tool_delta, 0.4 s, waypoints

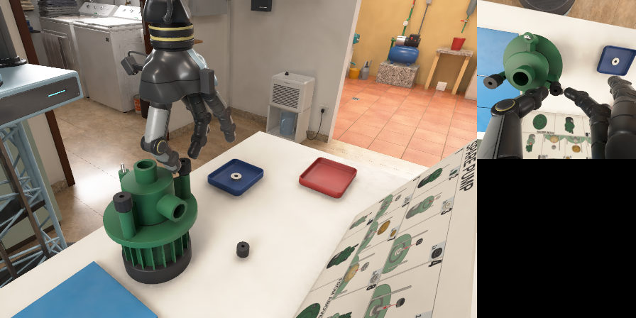R -86 253 443, 2 100 3, 51 -4 86, 29, tips 0 -27 175, 30 101 173, 0 25 178, -30 101 173. Base. Camera 467, 2 51 86, 100 -3 0

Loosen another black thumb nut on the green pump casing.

R501500500500497589500t500500500i500522484m500500500r500522485 B500500499
